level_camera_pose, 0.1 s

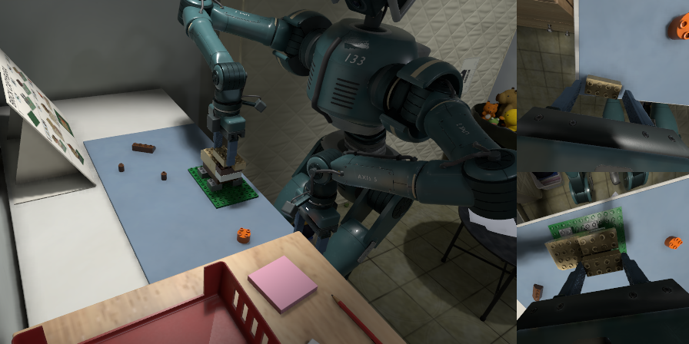R -31 529 871, 1 100 0, 51 0 -86, 62. L 180 615 658, 0 100 -1, -42 0 91, 75. Base. Camera 659, 6 55 83, 99 -11 0
R492632468501600500551500414062 L545654414500600499458500591075 B500500500

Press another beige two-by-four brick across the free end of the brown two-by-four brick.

R493635468501600501551500414053 L545657415499600499458500591075
